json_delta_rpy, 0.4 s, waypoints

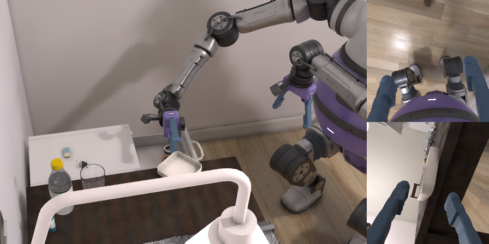R 644 -278 202, 55 83 0, 0 0 -100, 55. L 369 -75 323, 0 0 -100, 0 -100 0, 100. Camera 1417 551 1286, -53 -54 -65, -75 66 5

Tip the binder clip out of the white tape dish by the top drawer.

{"right": {"position": {"x": 25.3, "y": 38.6, "z": 0.5}, "rotation": {"roll": -0.4, "pitch": 0.0, "yaw": -0.5}, "grip": 0.43}, "left": {"position": {"x": -0.1, "y": -0.1, "z": 0.0}}}
